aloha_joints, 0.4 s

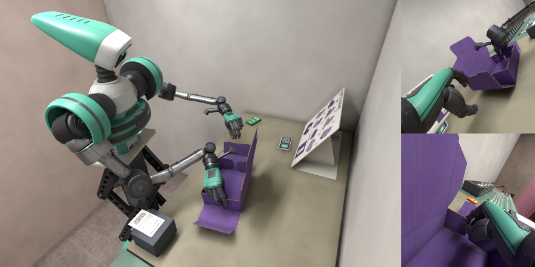R joints 25 -2 -55 77 -41 -117 123, 447 -77 50, 37 -31 -88, 11 -92 37, 0, tips 25 48 120, 22 58 127, 2 50 124, -10 43 56, -21 43 50. L joints -16 53 5 99 125 -49 -86, 421 288 115, 36 -46 -81, -46 67 -58, 54, tips 15 -12 124, 23 -81 125, 6 -81 126, -10 -40 66, -21 -39 60. Torso joints 383. Base. Camera 621 -675 792, -31 78 -55, 95 31 -10
[-0.279, 0.916, 0.094, 1.730, 2.187, -0.863, -1.507, 0.56, 0.015, -0.012, 0.124, 0.023, -0.081, 0.125, 0.006, -0.081, 0.126, -0.010, -0.040, 0.066, -0.021, -0.039, 0.060, 0.435, -0.043, -0.955, 1.340, -0.722, -2.042, 2.141, 0.00, 0.025, 0.048, 0.120, 0.022, 0.058, 0.127, 0.002, 0.050, 0.124, -0.010, 0.043, 0.056, -0.021, 0.043, 0.050, 0.383, 0.000, 0.000, 0.000]

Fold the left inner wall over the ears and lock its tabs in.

[-0.208, 0.821, 0.029, 1.610, 2.181, -0.911, -1.603, 0.57, 0.015, -0.012, 0.124, 0.023, -0.081, 0.125, 0.006, -0.081, 0.126, -0.010, -0.040, 0.066, -0.021, -0.039, 0.059, 0.428, -0.043, -0.954, 1.314, -0.721, -2.023, 2.169, 0.00, 0.020, 0.070, 0.108, 0.019, 0.034, 0.117, 0.005, 0.039, 0.116, -0.010, 0.043, 0.056, -0.022, 0.042, 0.051, 0.383, 0.000, 0.000, 0.000]
